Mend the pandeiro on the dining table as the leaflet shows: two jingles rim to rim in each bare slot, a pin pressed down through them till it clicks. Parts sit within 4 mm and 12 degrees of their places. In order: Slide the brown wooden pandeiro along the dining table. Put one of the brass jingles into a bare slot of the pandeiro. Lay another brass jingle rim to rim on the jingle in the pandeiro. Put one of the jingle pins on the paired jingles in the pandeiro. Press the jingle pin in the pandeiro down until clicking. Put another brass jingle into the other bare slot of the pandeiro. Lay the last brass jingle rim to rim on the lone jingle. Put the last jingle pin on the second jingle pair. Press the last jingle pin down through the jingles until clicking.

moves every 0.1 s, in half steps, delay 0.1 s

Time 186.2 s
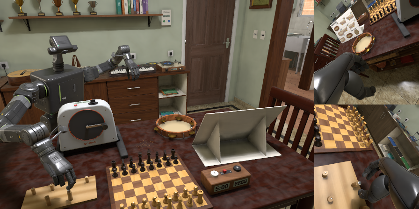C523 R411649410500600500585500447030t515520625i524564625m506565625r490540566l479539560e325616461 L453611639500600500441500581052t515486624i521420626m504420625r487419622l472417609e402602715

Rt502518495i499491497m500491496r500500497l500500498
R498500501t500503500i500501500m500501500r499500500l500499500
R498508501500502500500t500504499i500500501m500501500r499500500l500499500
R498518501t500509498i500497500m500498500r500501498l500500498
R498524501t500499500i500501500m500501500r501500501l501500500
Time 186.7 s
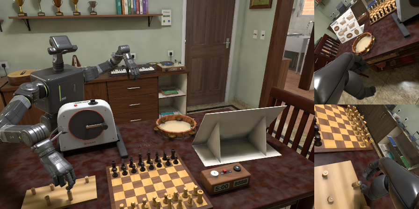C523 R411650410500600500584500446015t516532623i523562625m506562624r489540565l478539559e325617461 L453611639500600500441500581052t515486624i521420626m504420625r487419622l472417609e402602715

R498524501t499495502i500504501m500503501
R500522500r500500502
R500518500l500500501
R499512503
hold
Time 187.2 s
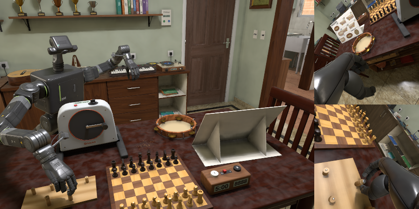C523 R411657410500600500584500446020t515529624i523564626m506564625r490540566l479539560e324619461 L453611639500600500441500581052t515486624i521420626m504420625r487419622l472417609e402602715

hold
Rt500504500i500496500m500497500
Rt500506500i500494500m500496500
Ri500494500m500496500
Rt500505500i500494499m500496500
Rt500504500i500494499m500496500
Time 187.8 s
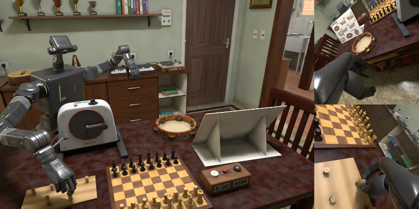C523 R411657410500600500584500446011t515534624i523559626m506561625r490540566l479539560e324619461 L453611639500600500441500581052t515486624i521420626m504420625r487419622l472417609e402602715

Rt500505500i500494500m500496500
Rt501500500i500501500m500495500
Ri500501499m500495500
Rt501502499i500499499m501500500
Rt500508498i499494499m500500499r500500499l500500499
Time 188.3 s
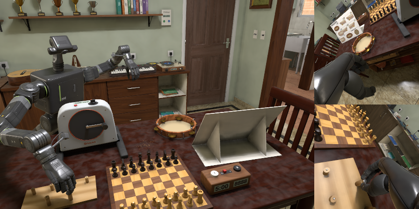C523 R411657410500600500584500446006t515535625i524557625m506555626r490540566l479539560e324619461 L453611639500600500441500581052t515486624i521420626m504420625r487419622l472417609e402602715

Rt500512497i499492499m500498498r500500497l501500497
hold
Rt501509497m499496498r500500497l501501497
Rr500500497l501500497
Rr500500497
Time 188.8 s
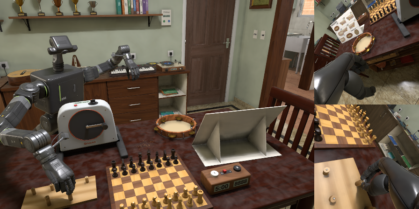C523 R411657410500600500584500446003t514537625i525555626m506556625r490540563l479539557e324619461 L453611639500600500441500581052t515486624i521420626m504420625r487419622l472417609e402602715

Rt502509497m500496498r500500497l500500498
Rt502510497r500500497l500500498
Rl500501498
Rr500501498l500501498
R498494501i498494497
R498478501t502511497r500501498l500501499
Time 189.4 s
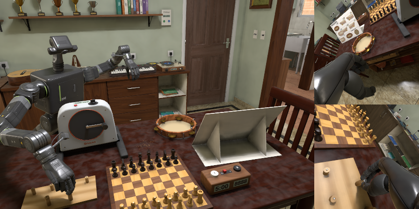C523 R411657410500600500584500446002t514538624i525554626m506555625r490540558l479540552e324619461 L453611639500600500441500581052t515486624i521420626m504420625r487419622l472417609e402602715

R500462500r499501499
R498452501i498493498r499501499l500501499
R498450501r499501499l500501499
R498442501r500501499
R499432503t502511496r500501499
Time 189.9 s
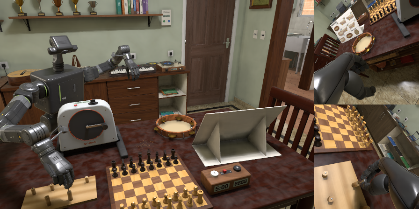C523 R411648410500600500584500446001t514539624i525555626m506555625r490542556l478541551e325616461 L453611639500600500441500581052t515486624i521420626m504420625r487419622l472417609e402602715

R493414510m500496498
R488396516500498500500r500501500
R484382523e499454498
R483374530500496500500
R482372532500496500500
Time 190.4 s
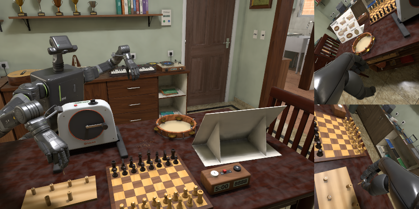C523 R410625413500600500585500447001t514539624i525555626m506555625r490543556l478542551e327608460 L453611639500600500441500581052t515486624i521420626m504420625r487419622l472417609e402602715

R482374532500496500500
R480376529500496500500
R482384528
R485396524500498500500
R487416521
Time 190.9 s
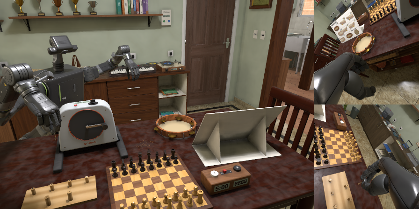C523 R404589421501600500586499449001t514539624i525555626m506555625r490543556l478542551e333591462 L453611639500600500441500581052t515486624i521420626m504420625r487419622l472417609e402602715

R489438516501498502500
R493458510
R495478504500498500500
hold
hold
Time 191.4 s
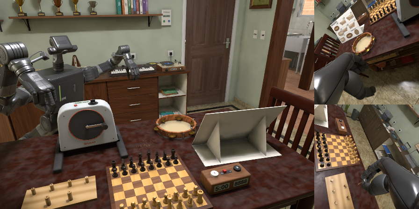C523 R403577424500600500587500451001t514539624i525555626m506555625r490543556l478542551e336584463 L453611639500600500441500581052t515486624i521420626m504420625r487419622l472417609e402602715

hold
hold
B501504498
B502509496
R502498504 B504516493
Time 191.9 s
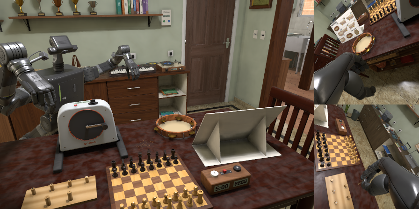C523 R402578424500600500587500451001t514539624i525555626m506555625r490543556l478542551e336585464 L453610639501600500442500581052t515486624i521420626m504420625r487419622l472417609e403602715

B506522490
B507529487
B508534485
B510540482
B512545479
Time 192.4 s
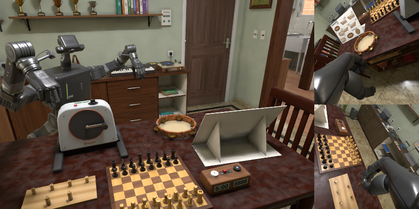C523 R405578432500600500585500447001t514539624i525555626m506555625r490543556l478542551e340585473 L465611645500600500445500584052t515486624i521420626m504420625r487419622l472417609e416602722

B513550477
B514554476
B516558474
B517562472
B517565470
